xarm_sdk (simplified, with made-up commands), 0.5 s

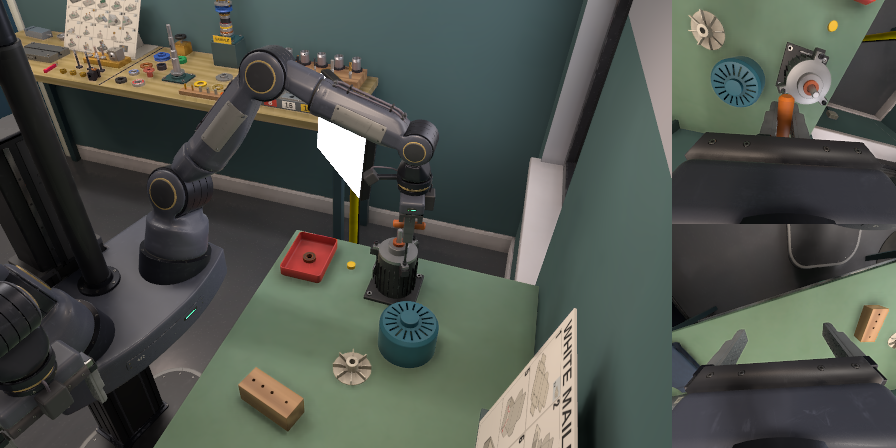R 318 -289 1081, 0 0 -100, 0 100 0, 110. L 529 388 1040, 0 0 -100, -40 92 0, 16. Camera 841 -414 1751, -41 66 -63, 85 52 0
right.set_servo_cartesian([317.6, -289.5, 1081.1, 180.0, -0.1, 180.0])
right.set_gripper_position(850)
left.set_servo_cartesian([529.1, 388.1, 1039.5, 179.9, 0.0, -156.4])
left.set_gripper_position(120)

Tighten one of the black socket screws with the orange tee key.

right.set_servo_cartesian([317.9, -289.5, 1081.0, 180.0, -0.1, 180.0])
left.set_servo_cartesian([531.7, 388.5, 1035.6, 180.1, -0.3, -225.2])
left.set_gripper_position(0)
